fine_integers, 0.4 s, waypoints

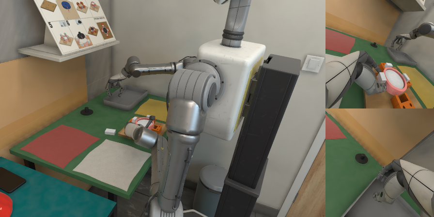R 744 -248 88, 0 1 -100, 91 41 0, 40, tips 14 23 134, 26 79 135, 6 79 135, -11 43 72. L 426 -64 60, 14 -85 -50, -99 -17 1, 23, tips 14 -24 134, 16 -78 136, 7 -47 80, -11 -43 71. Base. Camera -118 771 696, 40 -79 -46, -86 -50 10
74445,-24810,8761,-17041,-26363,-94,3998,1407,2285,13353,2561,7899,13536,647,7909,13504,-1105,4349,7161,42578,-6422,5961,17396,-14623,9903,2293,1412,-2351,13414,1602,-7809,13563,712,-4718,7963,-1063,-4341,7097,0,0,0

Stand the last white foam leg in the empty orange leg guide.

74451,-24806,8766,-17042,-26366,-88,4000,1425,2348,13357,2556,7931,13532,645,7914,13500,-1107,4348,7170,43311,-6101,9657,17494,-16010,9609,2383,1412,-2251,13414,1583,-7799,13562,708,-4732,7990,-1065,-4341,7109,6,-7,1
